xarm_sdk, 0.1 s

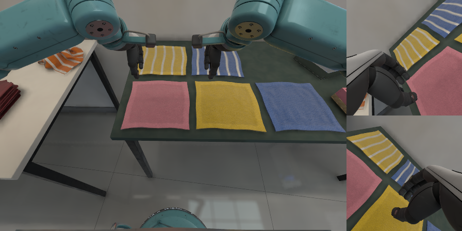R 554 -111 183, 0 0 -100, 100 0 0, 30, tips 15 24 124, 21 69 126, 4 69 125. L 555 110 183, 0 0 -100, -100 1 0, 30, tips 15 -24 124, 21 -69 125, 4 -69 125. Base. Head 0 55. Camera 184 1 468, 58 0 -82, 0 -100 0
right.set_servo_cartesian([553.7, -110.8, 182.9, 179.9, -0.1, 90.3])
right.set_gripper_position(262)
right.move_thumb(15.0, 24.5, 124.0)
right.move_index(21.2, 68.8, 125.7)
right.move_middle(4.3, 69.4, 125.2)
left.set_servo_cartesian([555.2, 109.7, 182.6, 179.9, -0.2, -90.3])
left.set_gripper_position(266)
left.move_thumb(15.3, -24.0, 124.2)
left.move_index(21.3, -68.9, 124.9)
left.move_middle(4.1, -69.1, 125.0)
base.move(0.0, 0.0, 0.0)
head.move(0.1, 54.9)

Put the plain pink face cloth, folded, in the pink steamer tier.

right.set_servo_cartesian([553.9, -111.3, 182.7, 179.9, -0.1, 90.3])
right.set_gripper_position(265)
right.move_thumb(15.1, 24.2, 124.0)
right.move_index(21.1, 68.9, 125.7)
right.move_middle(4.3, 69.5, 125.1)
left.set_servo_cartesian([555.4, 109.5, 182.6, 179.9, -0.1, -90.3])
left.move_thumb(15.5, -23.9, 124.1)
left.move_index(21.2, -69.0, 124.8)
left.move_middle(4.2, -69.2, 125.0)
base.move(2.5, 31.4, -0.1)
